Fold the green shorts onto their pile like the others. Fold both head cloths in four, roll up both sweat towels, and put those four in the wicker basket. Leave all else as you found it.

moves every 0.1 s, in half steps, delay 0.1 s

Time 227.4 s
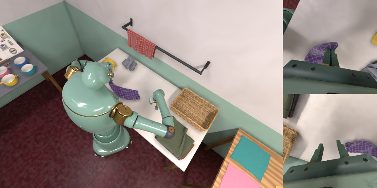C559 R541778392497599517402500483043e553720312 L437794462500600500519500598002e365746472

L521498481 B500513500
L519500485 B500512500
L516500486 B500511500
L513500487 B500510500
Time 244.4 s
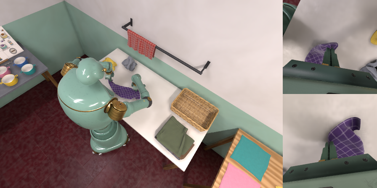C559 R502813446500600501483501402002e524747378 L437792463500600500519500598002e367747479

R504456511514500498500 L502490501
R504456511514500498500 L502490501
R505456512513500497500 L501490503
R505456512513500497500 L501490503
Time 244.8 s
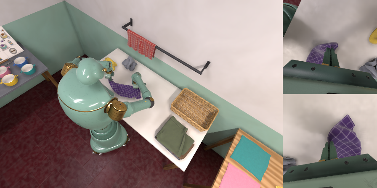C559 R503803449502599513483513402002e529743375 L438790463500600500520500598002e368746481

R505456512514500498500 L502490501
R508458511514500498500 L500490500
R506458510513500497500 L502490501
R505456512511500496500 L502490501
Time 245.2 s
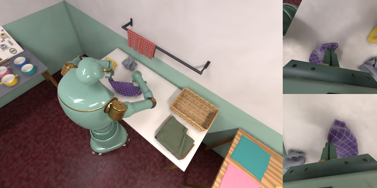C559 R505793452504597523483523404002e532741373 L438788463500600500519500598002e368744482

R507456513510500498500 L502490501
R508460511510500498500 L502490501
R507466508510500498500 L502492501
R505472507507500499500 L500494500
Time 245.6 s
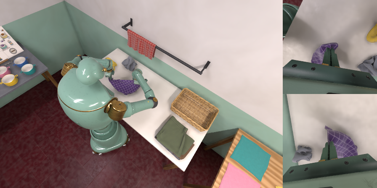C559 R506784454506595530483531406002e534737372 L438786464500600500520500598002e369743483

R504482504504500500500 L500496500
R501488503504500500500
L500498500
hold
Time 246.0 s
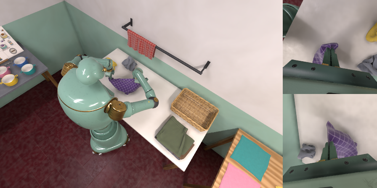C559 R507780455506594534483534408002e535737372 L439785464500600500520500598002e369743483

hold
hold
hold
hold
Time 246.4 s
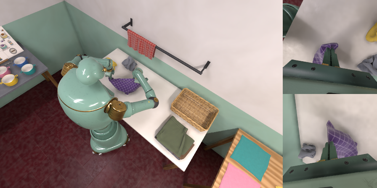C559 R507780455506594534483534408002e535737372 L439785464500600500520500598002e369743483

hold
hold
hold
hold
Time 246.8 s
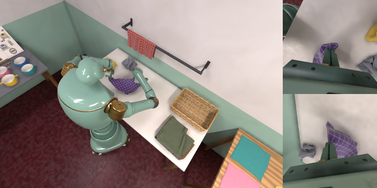C559 R507780455506594534483534408002e535737372 L439785464500600500520500598002e369743483

hold
R499500497 L498500499
R499504493 L496502498
R496508487 L496504496
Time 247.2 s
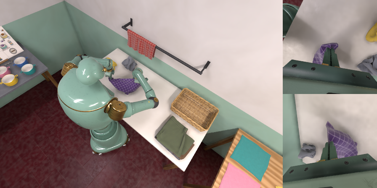C559 R507781455506594534483534408002e535737371 L438785464500600500520500598002e369743483

R493510483 L494508495
R491514478 L492510494
R490518475 L492512494
R489520472 L490512493
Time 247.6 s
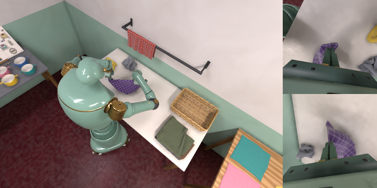C559 R506783451506594534483534408002e536739368 L437787463500600500520500598002e367744482

R489522472 L490512493
R489522472497502501500 L490514493
R488524471493506501500e495516488 L491514491
R490524470490508502500 L492514494
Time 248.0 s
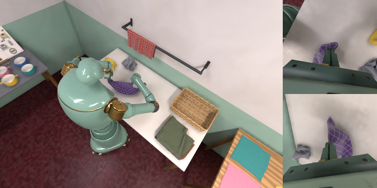C559 R503788446506594533483534407002e536741365 L435790462500600500520500598002e366745480

R488524471490510502500 L490514493
R488524471492510503500 L490514493
R488524471492510503500 L493514492
R490524470489510504500 L493514492
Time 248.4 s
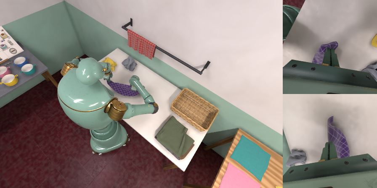C559 R501793439507596526476527407002e535744363 L433793460500600500519500598002e363747479

R490524470489510504500 L493514492
R489524472490510502500 L490514493
R488524471490510502500 L490514493
R488524471489508504500 L491514491500498500500
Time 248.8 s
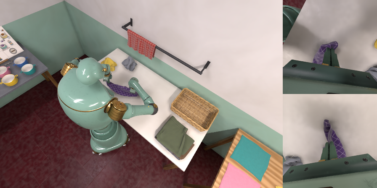C559 R499799433506598519468520407002e534745362 L432797459500600500519500598002e361749477

R489526472488506505500 L491514491500496500500e490512488
R489526472488506505500 L491514491500496500500
R487526473489506504500 L490514493500496500500
R488524474489506504500 L490512493
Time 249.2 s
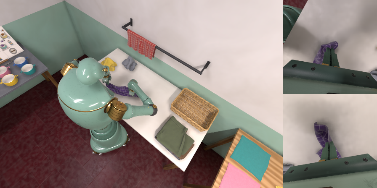C559 R496805426504600509462510408002e533748360 L430801457500600500517500599002e359751474

R488524474491506504500 L492512494500498500500
R491520478491504504500 L493510492500496500500
R493516483492502503500 L495508493
R493510487495502502500 L496504496
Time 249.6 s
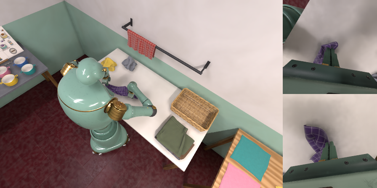C559 R494810421501600503459503409002e532749359 L428803455500600500515500599002e357752473

R496506494 L496502498
R499502497
hold
hold
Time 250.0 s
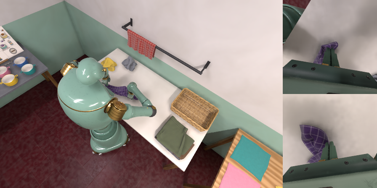C559 R493812420500600500458500409002e532750359 L428804455500600500515500599002e357752473

R500500500500502500513
hold
hold
hold
R498498499500498500515
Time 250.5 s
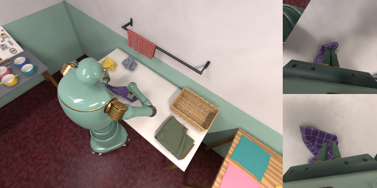C559 R493812420500600500457500410015e532750359 L428804455500600500515500599002e357752473

R498496499
R500492500500500500500
R502490501
R503484504500500500504
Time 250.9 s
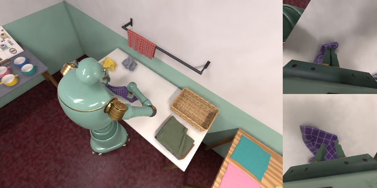C559 R493811420500600500458500409030e532749360 L428804455500600500515500599002e357752473

R503472508
R502466514500500500506
R499470520
R496478525500496500500
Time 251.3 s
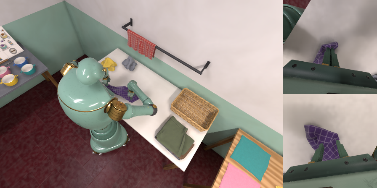C559 R493805422500600500458500409040e534746363 L428804455500600500515500599002e357752473

R492490529500488500500
R485500535500484500500
R477504540500482500500
R474504543500480500503 L498500499
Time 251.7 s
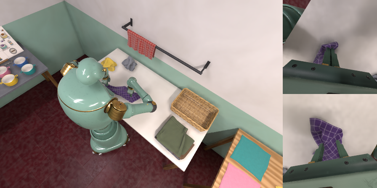C559 R491803429500600500466500406040e530746370 L428804455500600500515500599002e357752473

R473504545500480500500
R475506545500482500505
R477508545502482501500
R481510542503484499500
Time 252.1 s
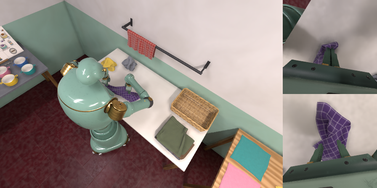C559 R485805440500600499481499402045e523746380 L427804455500600500515500599002e357752473

R486514540503486499500
R492518538500486500500
R495524536500486500500
R497526532503488499500
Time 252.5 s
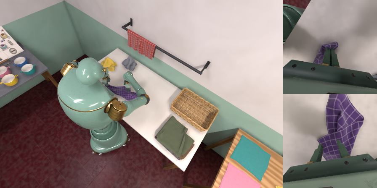C559 R483809449500600499492499400045e516748386 L427804455500600500515500599002e357752473

R500524527503490499500
R501518521502494501500
R501512512502496501500
R502506505
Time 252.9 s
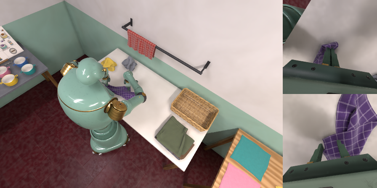C559 R482814454500600500499500400045e512749389 L427804455500600500515500599002e357752473

hold
hold
hold
R498504499
R498510499
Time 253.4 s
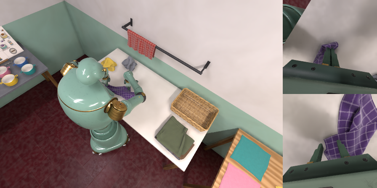C559 R483814455500600500499500400045e511749389 L427804455500600500515500599002e357752473

R497514501
R497516501500500500497
R497518501
R497520501
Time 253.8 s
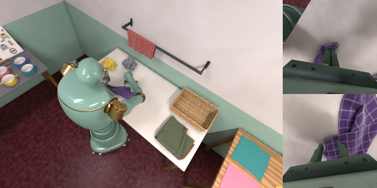C559 R482818455500600500499500400042e509750389 L427804455500600500515500599002e357752473

R497516501
R500510500
R500504500
hold
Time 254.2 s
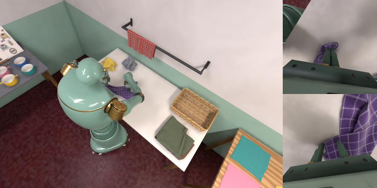C559 R482821455500600500499500400042e508751389 L427804455500600500515500599002e357752473

hold
hold
R500504500
R500506500
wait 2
R500506500501500498495
hold
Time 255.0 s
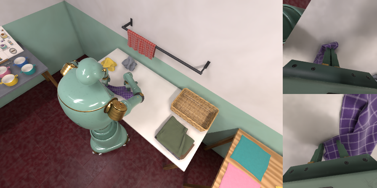C559 R482821455500600499499499400042e508751390 L427804455500600500515500599002e357752473

R501506498502500501500
hold
R500506500502500501494
hold
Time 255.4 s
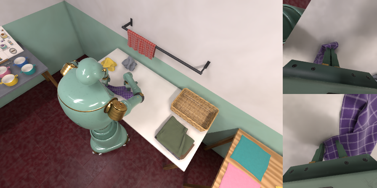C559 R482821455500600500500500400032e508751390 L427804455500600500515500599002e357752473

hold
hold
R501506498500500500495
hold
hold
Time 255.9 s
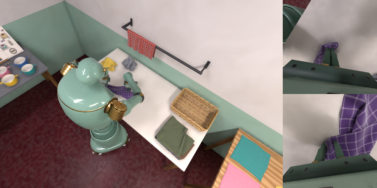C559 R482821455500600499500499400027e508751390 L427804455500600500515500599002e357752473

hold
R500506500502500501494
hold
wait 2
R501506498501500498494
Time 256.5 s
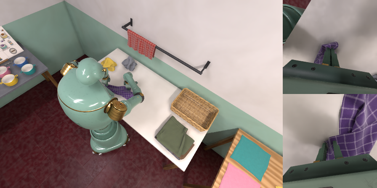C559 R482821455500600500500500400021e508751390 L427804455500600500515500599002e357752473

hold
hold
hold
R501506498500500500495
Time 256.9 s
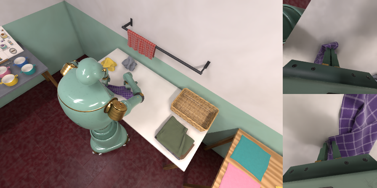C559 R482821455501600500500500400015e508751390 L427804455500600500515500599002e357752473

hold
hold
hold
R501506498502500501497
R500506500500500500497
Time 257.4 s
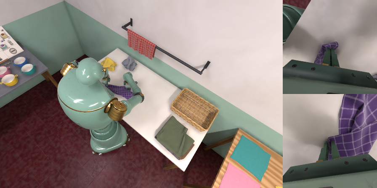C559 R482821455500600500500500400006e508751389 L427804455500600500515500599002e357752473

R501506498500500500497
hold
hold
R501506498
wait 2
